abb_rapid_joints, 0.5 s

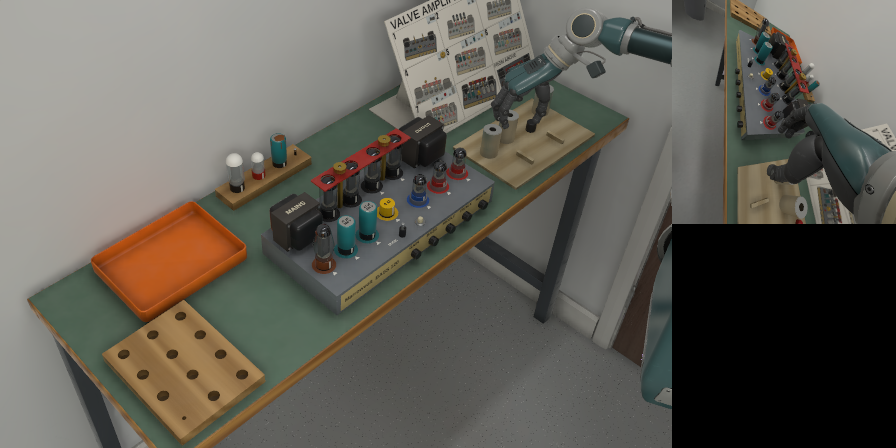R joints 70 105 -74 88 126 -61 -55, 391 -539 190, 3 2 -100, 86 51 4, 52, tips 15 8 124, 23 76 126, 6 75 125, -10 40 66, -21 39 59. Torso joints 672. Base. Camera 267 808 1175, 26 -66 -70, -93 -36 0
MoveAbsJ [70.0,104.5,-74.1,88.4,126.3,-61.1,-55.4], vmax, fine, tool0;
g_MoveTo 52.4;
Set_thumb [14.9,8.2,124.3];
Set_index [23.5,76.0,125.6];
Set_middle [6.0,75.3,125.4];
Set_ring [-9.8,40.3,65.7];
Set_little [-21.3,38.6,59.1];
Set_torso [672.5];
Set_base [0.0,0.0,0.0];

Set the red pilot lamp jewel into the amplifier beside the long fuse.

MoveAbsJ [66.4,103.7,-74.3,82.3,120.6,-51.7,-41.4], vmax, fine, tool0;
g_MoveTo 34.5;
Set_thumb [14.9,20.0,124.0];
Set_index [23.5,69.2,125.1];
Set_middle [5.9,69.3,124.9];
Set_ring [-9.9,40.5,65.3];
Set_little [-20.7,38.8,58.8];
